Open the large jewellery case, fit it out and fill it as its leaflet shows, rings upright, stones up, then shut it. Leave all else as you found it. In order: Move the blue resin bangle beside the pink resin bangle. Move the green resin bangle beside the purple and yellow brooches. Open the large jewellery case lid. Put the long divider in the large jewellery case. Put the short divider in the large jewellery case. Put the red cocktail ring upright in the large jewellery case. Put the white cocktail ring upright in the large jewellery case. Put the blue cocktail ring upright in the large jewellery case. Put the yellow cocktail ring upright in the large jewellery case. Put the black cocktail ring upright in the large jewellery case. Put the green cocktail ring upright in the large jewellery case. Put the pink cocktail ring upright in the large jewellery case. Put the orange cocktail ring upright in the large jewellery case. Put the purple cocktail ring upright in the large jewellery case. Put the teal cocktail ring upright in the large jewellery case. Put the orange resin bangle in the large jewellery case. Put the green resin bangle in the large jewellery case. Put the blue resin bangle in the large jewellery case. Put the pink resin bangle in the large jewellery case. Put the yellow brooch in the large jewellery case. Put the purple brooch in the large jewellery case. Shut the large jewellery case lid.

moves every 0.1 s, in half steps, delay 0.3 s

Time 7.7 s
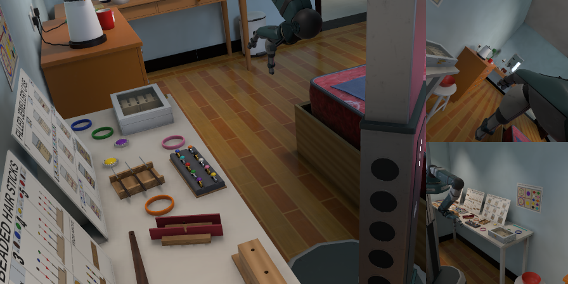C528 R524613585473588540460453578096t515488623i521606624m504606625e521516598

hold
R500506500
R500520500e500520500
R500534500e500536500
R500544500e500546500
R500548500e500548500
R500546500e500546500
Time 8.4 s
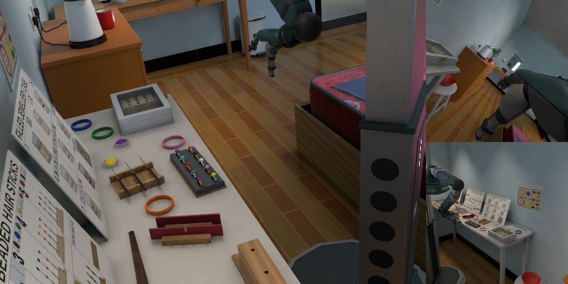C528 R524616585474588540460453578096t515488623i521606624m504606625e521518598

R500534500e498534501
R500516500
hold
hold
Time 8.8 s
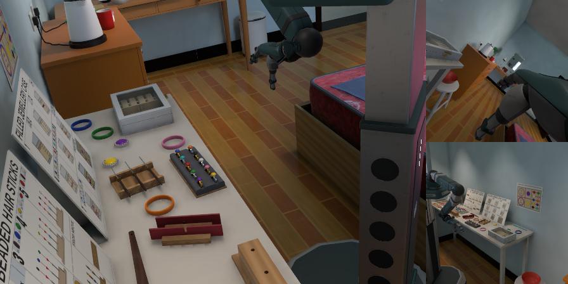C528 R524626585473588540460453578096t515488623i521606624m504606625e521529598

hold
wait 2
Ri498500500m500487500
Ri496500500m500461491
Ri495500500m501443468
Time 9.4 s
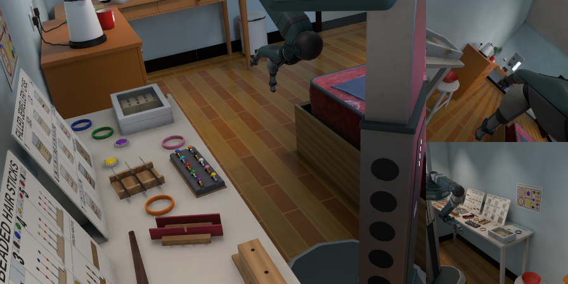C528 R524627585474588540460453578096t515488623i521606624m504606625e521531598

Rm502452453
Ri498500500m502475459
hold
Rm501499492
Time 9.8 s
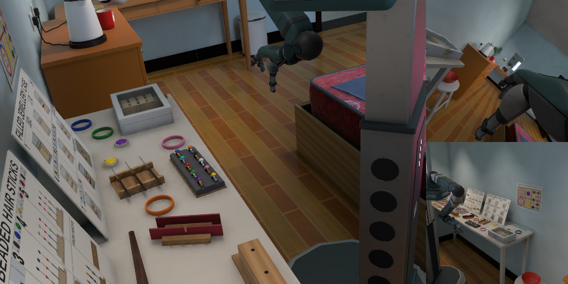C528 R524627585474588540460453578078t515488623i517605624m505557607e521531598

hold
R500498500t500509501i499491501m500500499
R500494500t500512501i499489501
R500494500t500515501i500487501
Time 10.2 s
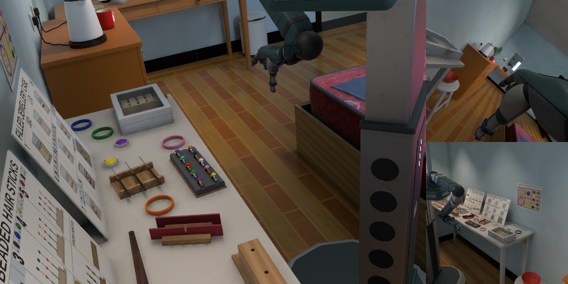C528 R524627585473588540460453578072t515488623i516605624m506543575e521531598

R500496500t500512500i500487500
Rt500513500i500487500
Rt500513500i500488500
Rt500513500i500488500
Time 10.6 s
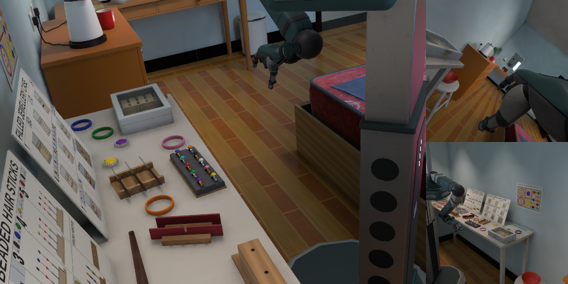C528 R524626585473588540460453578052t515501624i515593625m506543574e521530598

Rt500511500i500488500
Rt500509500i500488500 B501500496
Rt500508500i500488500 B505500487
Rt500509500i500495500 B509500474
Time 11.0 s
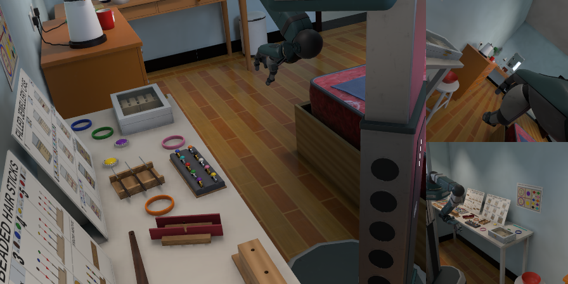C528 R524626585473588540460453578029t515516624i515577625m506543574e521530598

R499502503t500509500i500495500 B514500460
Rt500504499i500494499 B518499449
R501500502t501515495i503480494m500500497 B521499439
Rt501505499i501494499m500500499 B523499433
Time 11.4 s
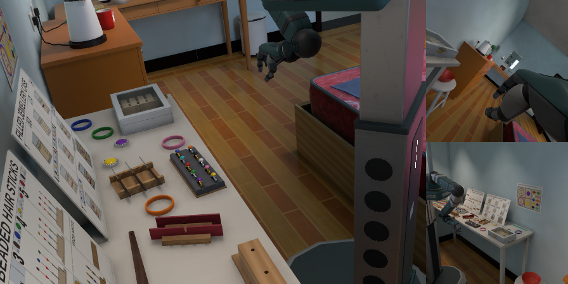C528 R525626589476588541464452580013t515526625i515565625m506543574e522530601

Rt501514496i502489496m500500498 B525498428
Rt500496502i499506502m500500502 B527498424
Rt499494502i498509502 B527498424
Ri498510503 B526498427
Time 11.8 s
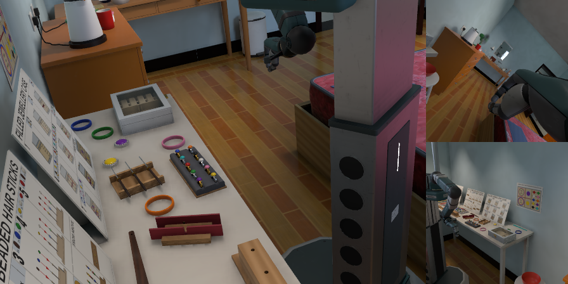C528 R531626603484588545480453586000t516537622i517553623m506543573e530530614

B524498431
B522499438
B519499447
B515499456
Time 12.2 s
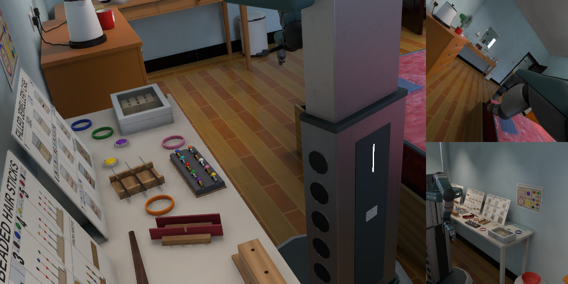C528 R542626617495588547500453588005t515532624i516561625m506543574e544530628

B511499468
B507499481
R499500498
hold
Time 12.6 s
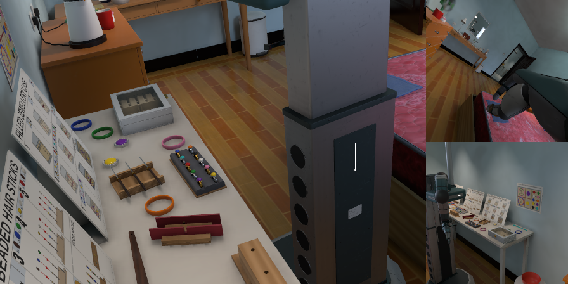C528 R551626625502588548513453587006t515532624i515562625m506543574e555530636

hold
hold
hold
R480498497498492501500 B500500500
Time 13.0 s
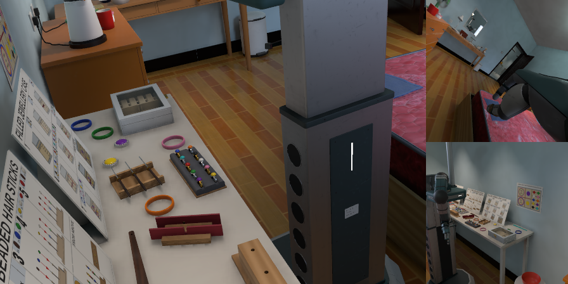C528 R552626626503588548515453587006t515532624i515562625m506543574e557530638

R458496493496482500500
R438494490491474499500
R423492490489468500500
R418490488489464500500
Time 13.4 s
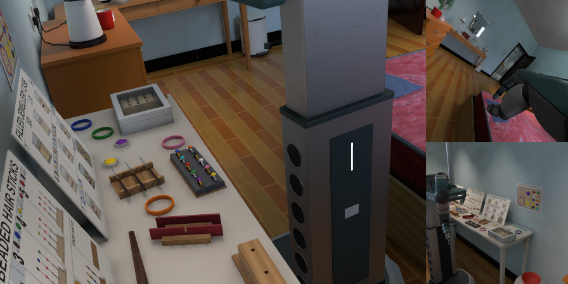C528 R549626626500588547511454588006t515532624i515562625m506543574e555530638

R416492488490464497500
R413492487490464497500
R411492488490464497500
R411492486490464496500
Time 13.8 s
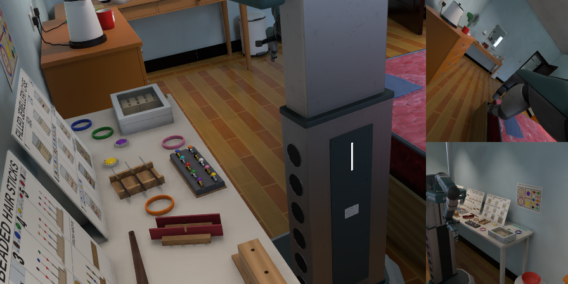C528 R532624623491592539489460591006t515532624i515562625m506543574e537525639

R408494485490464496500
R403494483490464496500
R398494482491464495500
R396496481491464495500
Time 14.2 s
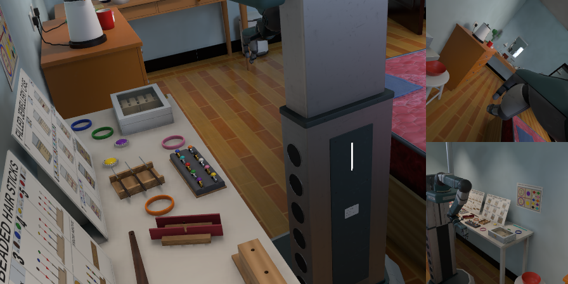C528 R513623620485595529463468587006t515532624i515562625m506543574e515515634

R394498477491466493500
R392500476493468492500
R391500475493468494500
R391502475493472494500
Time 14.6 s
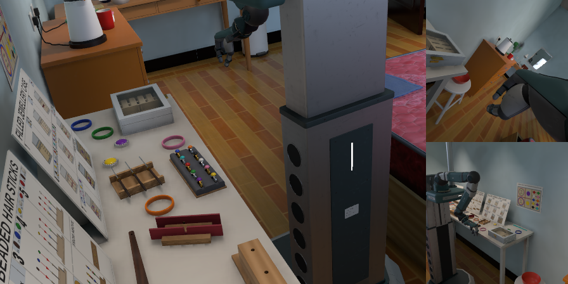C528 R491622616483597518440475576006t515532624i515562625m506543574e495502622

R392504472495474493500
R394506471495476493500
R394506471495476493500
R391508470495478493500
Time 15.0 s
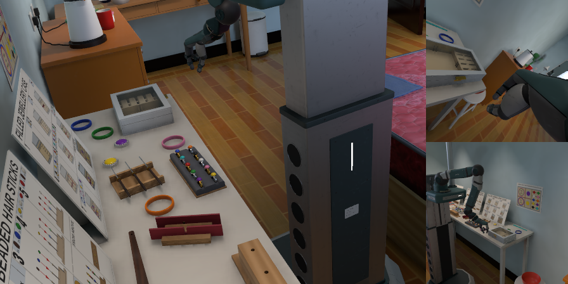C528 R468623611485598509423482562006t515532624i515562625m506543574e483492607

R393508469498480494500
R395510469498482494500
R394512467498482494500
R396514466499484496500
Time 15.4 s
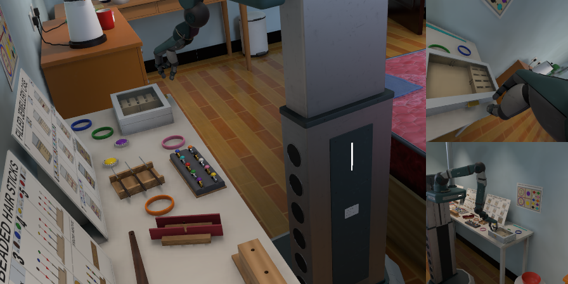C528 R445625605489599504413489548006t515532624i515562625m506543574e476487595

R396516466499484496500
R396516466499486496500
R398516465499486496500
R400518465499488496500
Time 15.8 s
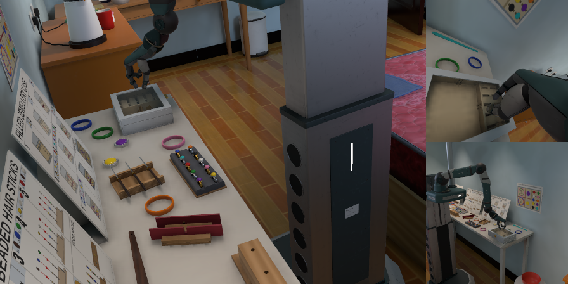C528 R422627598493600502407493536006t515532624i515562625m506543574e471490585

R400520465499488498500
R402520466499488498500
R408518468499490498500
R428512475500492500500
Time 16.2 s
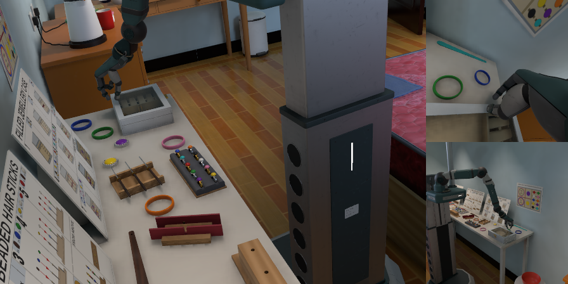C528 R400631591497600500404497527006t515532624i515562625m506543574e466498578

R452508482500496500500
R476504493500498500500
hold
hold
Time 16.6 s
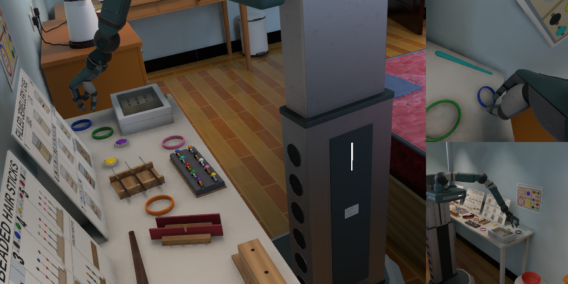C528 R382635585499600500402499520006t515532624i515562625m506543574e464511572

hold
R501518502
R502538506
R503548507501502502500
R501550508
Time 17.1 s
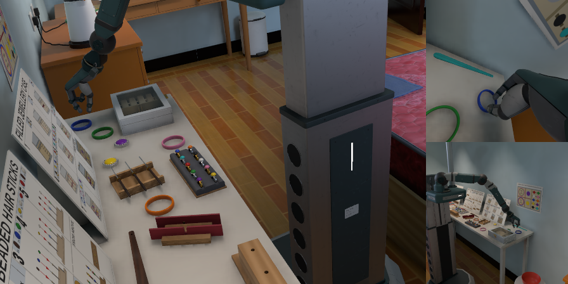C528 R381635584499600500402499519006t515532624i515562625m506543574e464514572

R502542506
R503530501
R500516500
hold
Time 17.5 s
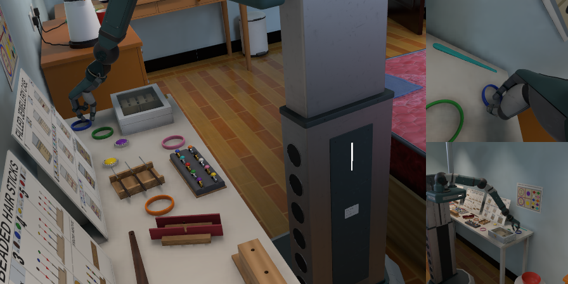C528 R381645585499600500402498520006t515532624i515562625m506543574e465524572

hold
Rt500504500i500496500
hold
Ri500495500
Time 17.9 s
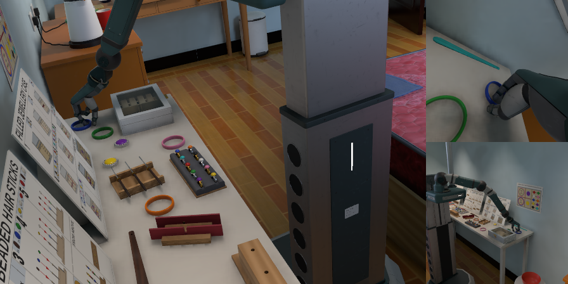C528 R381648586498600500402498520006t515532624i515562625m506543574e466528572

Rt501505500i501495500
Rt501505500i501495500
Rt501506500i501495500
Rt500507500i500495500
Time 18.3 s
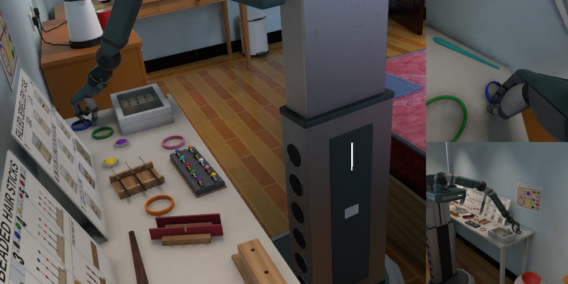C528 R381648585498600500402498520004t515532624i516558626m506543574e466528572

Rt500508499
Rt500510499
Rt501509498i501495499
Rt501513496i501493497m500500497
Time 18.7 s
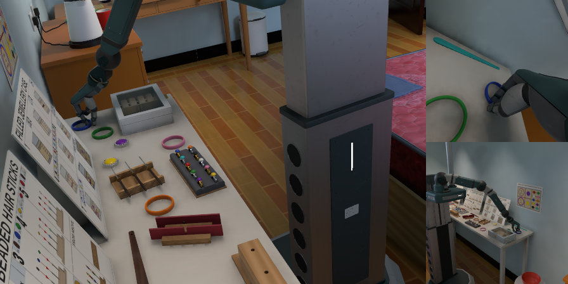C528 R381648585498600500402498520000t515533626i517553626m506543574e465528572

Rt502513496i502491497
Rm500500497
R501508502m500500497
R501498502m500500497
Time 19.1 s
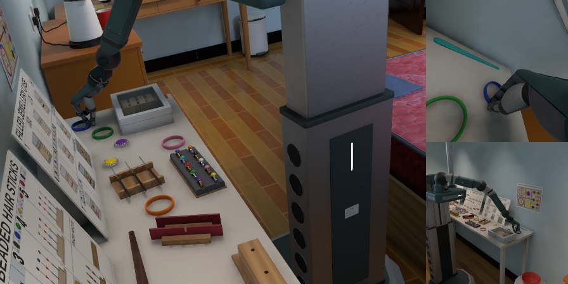C528 R381648585499600500402499520000t514536626i517551625m506543574e466528572

R501484502m500500497
R500460500
R502444499m500500497
R502446499
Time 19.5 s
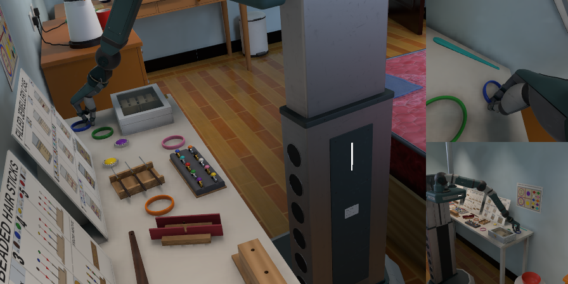C528 R381648586499600500402499520000t515537625i518551625m506544570e465528572

R500460500
R498478501m500500497
hold
hold
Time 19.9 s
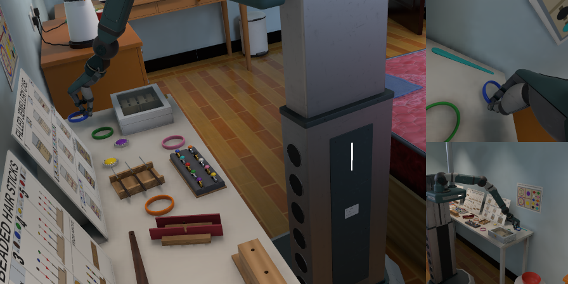C528 R381638586498600501402498520000t515537625i518551625m506544567e464517572

Rm500501499
R504500499
R520494492
R542488481500498500500
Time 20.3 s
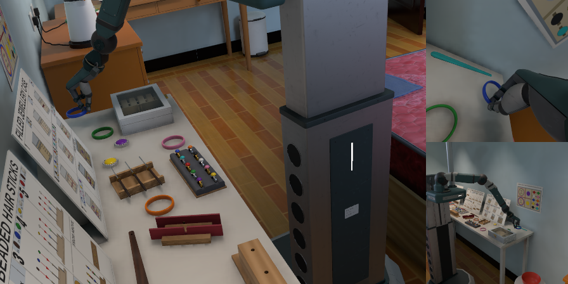C528 R381635586498600500402498520000t515537625i518551625m506544564e464514572

R564480470
R580478464500496500500
R588478461
R591482459499496498500
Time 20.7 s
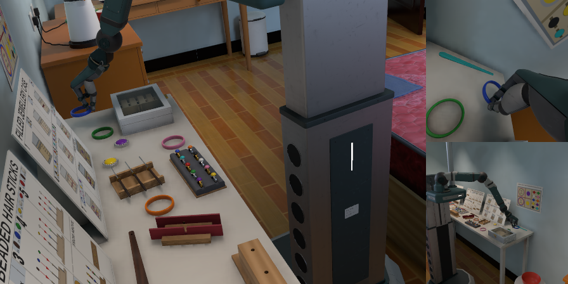C528 R387634583498600500402498519000t515537625i518551625m506545563e464509572

R593486459499496498500
R594490460499494498500t503511497m500501499
R594496460499494498500
R595502462500494500500
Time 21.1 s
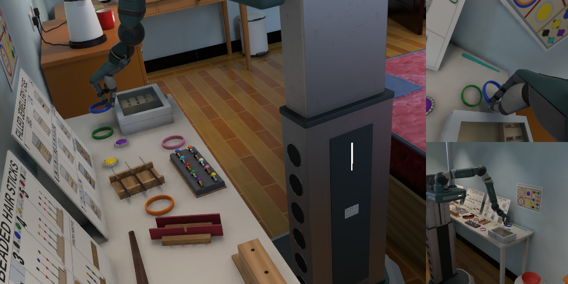C528 R406629575498600500401498516000t515537625i518551625m506545563e465495569

R597508463500494500500
R594512465499494498500
R590518466499494498500
R583522469499494498500
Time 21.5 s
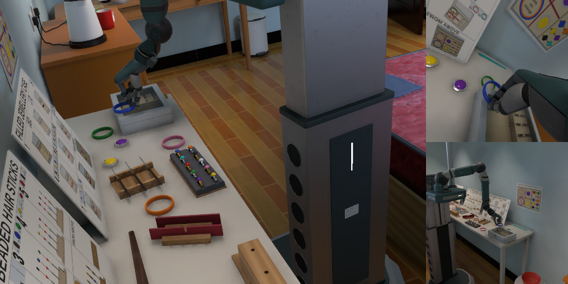C528 R427629566497600500401497512000t515537625i518550625m506546562e466489566

R564518477
R543512485499498498500
R522506491500498500500
hold
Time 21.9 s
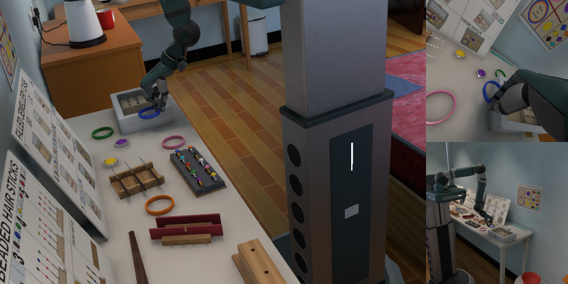C528 R446632560498600500400498508000t515537625i518550625m506546562e465492562

hold
R500500500
R500502500
R500518500
R500534500
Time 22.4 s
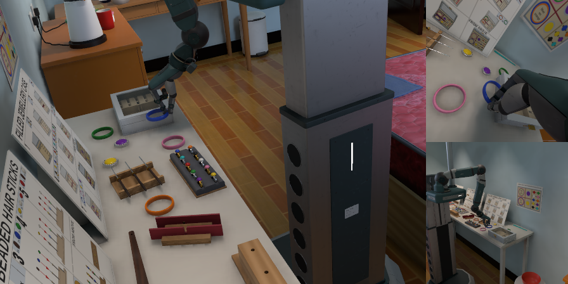C528 R450634558498600500400498507000t515537625i518550625m506546562e464495561

R502546499
R500550500t504512497
R500542500
R500532500
